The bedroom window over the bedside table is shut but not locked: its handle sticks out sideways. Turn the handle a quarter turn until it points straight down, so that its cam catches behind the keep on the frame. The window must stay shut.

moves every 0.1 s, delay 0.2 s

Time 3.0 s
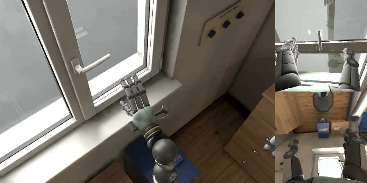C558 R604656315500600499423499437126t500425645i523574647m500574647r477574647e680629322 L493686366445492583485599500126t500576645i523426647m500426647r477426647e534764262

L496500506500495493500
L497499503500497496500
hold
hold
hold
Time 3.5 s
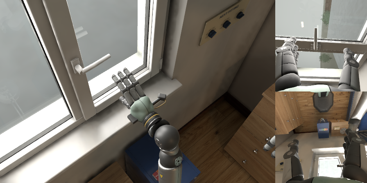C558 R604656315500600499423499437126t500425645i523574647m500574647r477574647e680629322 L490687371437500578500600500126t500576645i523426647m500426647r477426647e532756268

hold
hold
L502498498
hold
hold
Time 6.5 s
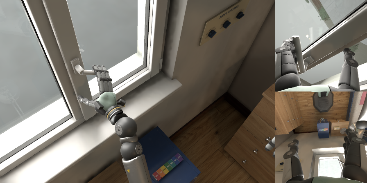C558 R605656315500600499423499437126t500425645i523574647m500574647r477574647e680629322 L456704387438499578444571457126t500576645i523425646m500424646r477425646e520743264

L474506482487499514500
L474503482488498514500
L473501481488498514500
L474499481488498514500r500508504
L474497481488498514500r500509504
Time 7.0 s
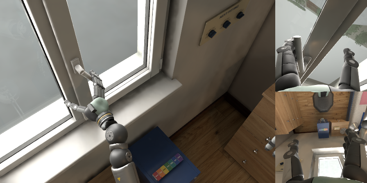C558 R605656316500600499423499437126t500425645i523574647m500574647r477574647e680629322 L449704381438499579428542444126t500576645i523427647m500426646r477425646e513739256

L474495481489498513500i500511504
L476494483490497512500
L478493484492497510500r500511504
L480494486493497508500m500510504
L481494487495497506500i500510503
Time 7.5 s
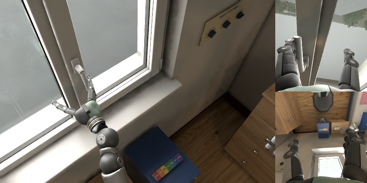C558 R604656316500600499423499437126t500425645i523574647m500574647r477574647e680629322 L443701376439500579421510439126t500576645i523427647m500426646r477424646e507733249

L482496487498497503500r500512504
Li500512504
L483499488
Li500513505m500513505r500512504
L485499489i500514505
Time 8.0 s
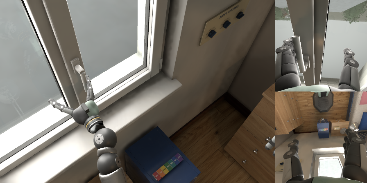C558 R605656316500600499423499437126t500425645i523574647m500574647r477574647e680629322 L442700375439500579421499439126t500575645i523424646m500424646r477425646e506730248

L490499494500497499500m500514505
L497499497i500515505r500513505
L507499492m500513504r500512504
L517499484e496507486
R500499498 L524498473i500508502r500506502e493510474
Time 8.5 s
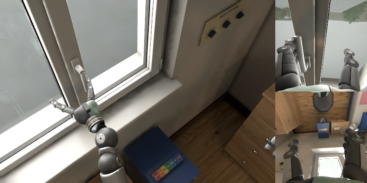C558 R604656315500600499423499436126t500425645i523574647m500574647r477574647e680629322 L443700375438500578422500438126t500576645i523429648m500429648r477429648e506730248

R502499496 L530497465i500504501m500504501r500503501e492511468
R503499496 L532496463i500496499m500495499r500495499
L531497465i500490497m500491497r500491497
L528498470i500490497m500491497r500492497
L524499474r500495498
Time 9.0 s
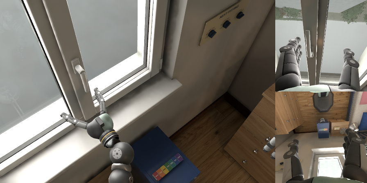C558 R603656314500600499423500437126t500425645i523574647m500574647r477574647e680629322 L456700360437500578422500437124t500576645i523435650m500434650r477433649e503735234

L518499478m500497499r500497499
L513499481m500498499
R502499498 L508498489
hold
hold
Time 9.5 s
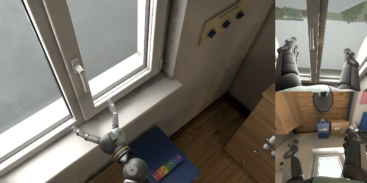C558 R603656315500600499423499437126t500425645i523574647m500574647r477574647e680629322 L466700348437500578422500437126t500576645i523427647m500426647r477426647e502738222

hold
hold
hold
L503498499
hold
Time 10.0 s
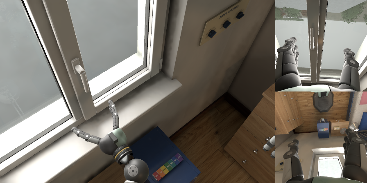C558 R603656315500600499423499437126t500425645i523574647m500574647r477574647e680629322 L466700348437500578422500437126t500576645i523427647m500426646r477426647e502738221

hold
hold
hold
hold
hold
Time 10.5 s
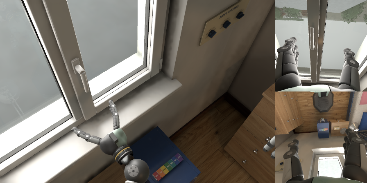C558 R603656315500600499423500437126t500425645i523574647m500574647r477574647e680629322 L467700348437500578422500437126t500576645i523427647m500426646r477426647e502738221

hold
hold
hold
hold
hold
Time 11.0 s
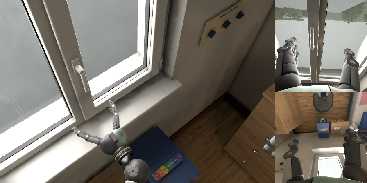C558 R603656315500600499423499437126t500425645i523574647m500574647r477574647e680629322 L467700348437500578422500437126t500576645i523427647m500426646r477426647e502738221

hold
hold
hold
hold
hold
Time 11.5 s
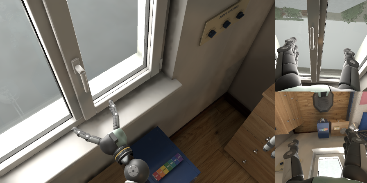C558 R603656315500600499423499437126t500425645i523574647m500574647r477574647e680629322 L467700348437500578422500437126t500576645i523427647m500426646r477426647e502738221

hold
hold
hold
hold
hold
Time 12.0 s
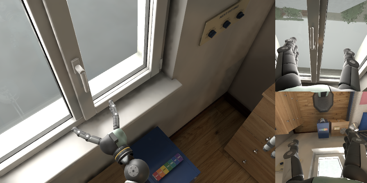C558 R603656315500600499423499437126t500425645i523574647m500574647r477574647e680629322 L467700348437500578422500437126t500576645i523427647m500426646r477426647e502738221

done
